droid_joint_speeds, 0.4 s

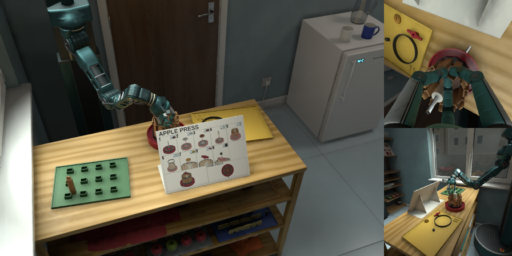R joints -23 42 91 44 -87 145, 546 323 157, 7 33 -94, -24 -91 -34, 6, tips 0 -9 151, 10 6 152, -11 6 153. Torso joints 598. Base. Camera 1909 -59 1344, -71 26 -65, 35 94 -1

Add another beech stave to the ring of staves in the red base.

[0.15, -0.25, 0.16, 0.40, 0.33, -0.18, 1.00, 0.000, 0.000, 0.000, 0.000, 0.000, 0.000, 0.000, 0.000, 0.000, 0.000, 0.000, 0.000, 0.000]
